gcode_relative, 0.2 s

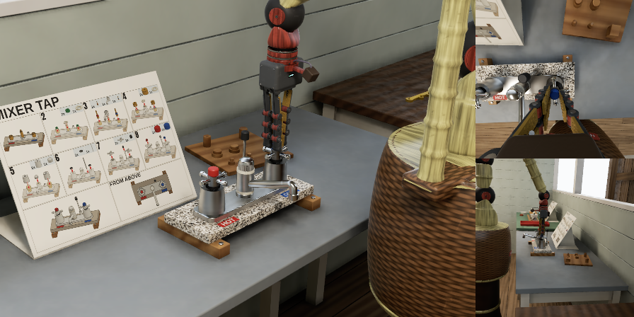R 398 180 161, -1 -1 -100, 18 -98 0, 20. Base. Camera -808 1242 810, 72 -57 -40, -60 -80 4

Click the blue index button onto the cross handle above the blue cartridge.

G91 G1 X-0.3 Y-0.2 Z0.2 A0.0 B0.0 C0.0 S0.0
